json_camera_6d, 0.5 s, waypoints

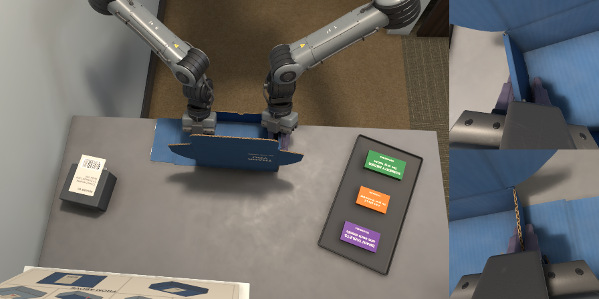R -75 -3 1160, -1 80 60, -99 -7 9, 7. L 164 -5 1134, 5 83 56, -82 -28 50, 29. Base. Camera 1903, -6 -34 -94
{"right": {"position": [-0.075, -0.003, 1.160], "rotation": [-0.111, 0.592, -0.798, -0.994, -0.071, 0.086], "gripper": 0.007}, "left": {"position": [0.164, -0.005, 1.134], "rotation": [-0.568, 0.482, -0.667, -0.821, -0.281, 0.496], "gripper": 0.029}, "base": [0.000, 0.000, 0.000]}

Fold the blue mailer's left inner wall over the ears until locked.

{"right": {"position": [-0.075, -0.004, 1.167], "rotation": [-0.098, 0.593, -0.799, -0.995, -0.062, 0.076], "gripper": 0.018}, "left": {"position": [0.164, -0.009, 1.128], "rotation": [-0.597, 0.464, -0.654, -0.801, -0.290, 0.525], "gripper": 0.042}, "base": [0.000, 0.000, 0.000]}
